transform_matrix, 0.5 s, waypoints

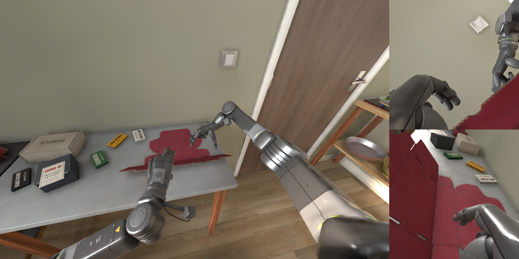R 585 -190 863, -27 17 -95, 40 91 5, 96, tips 10 -17 120, 24 104 125, 6 106 125, -10 40 66, -21 39 60. L 448 -18 950, 74 -19 -64, -61 22 -76, 40, tips 15 -19 124, 23 -74 125, 6 -75 126, -10 -40 66, -21 -39 60. Base. Head -14 37. Camera 100 -22 1389, 75 -19 -64, -24 -97 1
right matrix: -0.873 0.405 -0.272 0.585 0.369 0.913 0.174 -0.190 0.318 0.052 -0.946 0.863; gripper: 0.096; thumb: 0.010 -0.017 0.120; index: 0.024 0.104 0.125; middle: 0.006 0.106 0.125; ring: -0.010 0.040 0.066; little: -0.021 0.039 0.060
left matrix: -0.287 -0.605 0.743 0.448 -0.957 0.223 -0.188 -0.018 -0.052 -0.764 -0.643 0.950; gripper: 0.040; thumb: 0.015 -0.019 0.124; index: 0.023 -0.074 0.125; middle: 0.006 -0.075 0.126; ring: -0.010 -0.040 0.066; little: -0.021 -0.039 0.060
base: 0.000 0.000 0.000
head: -0.239 0.644

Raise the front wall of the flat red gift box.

right matrix: -0.697 0.670 -0.254 0.600 0.558 0.730 0.395 -0.249 0.450 0.134 -0.883 0.884; thumb: 0.015 -0.011 0.123; middle: 0.006 0.105 0.125; ring: -0.010 0.041 0.066
left matrix: -0.287 -0.605 0.742 0.403 -0.956 0.224 -0.188 -0.017 -0.052 -0.764 -0.643 0.887
